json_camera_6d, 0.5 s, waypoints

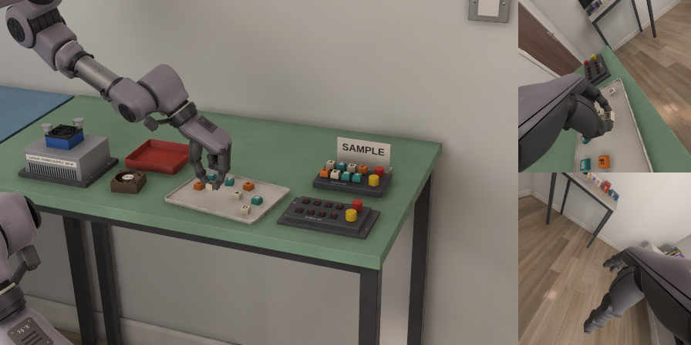R -217 276 966, 3 89 45, 84 22 -49, 96, tips 15 -12 123, 26 105 124, 5 106 125, -16 106 122, -40 102 103. L -96 19 1776, 4 90 44, -95 -11 29, 3, tips 13 -32 124, 21 -58 125, 5 -43 68, -11 -40 60, -27 -38 54. Base. Camera 860, -3 -89 -45
{"right": {"position": [-0.217, 0.276, 0.966], "rotation": [0.536, -0.392, 0.748, 0.844, 0.216, -0.492], "gripper": 0.096, "thumb": [0.015, -0.012, 0.123], "index": [0.026, 0.105, 0.124], "middle": [0.005, 0.106, 0.125], "ring": [-0.016, 0.106, 0.122], "little": [-0.040, 0.102, 0.103]}, "left": {"position": [-0.096, 0.019, 1.776], "rotation": [-0.307, 0.431, -0.849, -0.951, -0.106, 0.290], "gripper": 0.003, "thumb": [0.013, -0.032, 0.124], "index": [0.021, -0.058, 0.125], "middle": [0.005, -0.043, 0.068], "ring": [-0.011, -0.040, 0.060], "little": [-0.027, -0.038, 0.054]}, "base": [0.000, 0.000, 0.000]}

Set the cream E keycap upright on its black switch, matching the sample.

{"right": {"position": [-0.216, 0.275, 0.966], "rotation": [0.536, -0.392, 0.748, 0.844, 0.215, -0.492], "gripper": 0.096, "thumb": [0.015, -0.012, 0.123], "index": [0.026, 0.105, 0.124], "middle": [0.005, 0.106, 0.125], "ring": [-0.016, 0.106, 0.122], "little": [-0.040, 0.102, 0.103]}, "left": {"position": [-0.009, 0.024, 1.740], "rotation": [-0.788, 0.299, -0.538, -0.614, -0.335, 0.714], "gripper": 0.000, "thumb": [0.018, -0.048, 0.119], "index": [0.020, -0.043, 0.119], "middle": [0.005, -0.043, 0.063], "ring": [-0.011, -0.041, 0.057], "little": [-0.027, -0.039, 0.051]}, "base": [0.000, 0.000, 0.000]}
